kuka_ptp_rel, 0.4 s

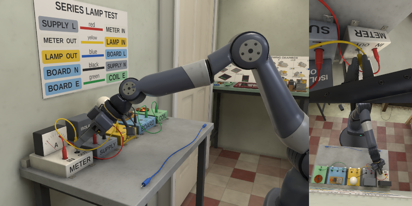R joints -20 40 66 23 30 -31, 686 279 74, 60 43 -68, -58 81 0, 11. Torso joints 291. Base. Camera 156 805 356, 45 -86 -22, -89 -46 0

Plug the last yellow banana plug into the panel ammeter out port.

PTP_REL {A1 0.08, A2 0.62, A3 0.98, A4 1.67, A5 -1.50, A6 -1.79}
GRIP(0.0)
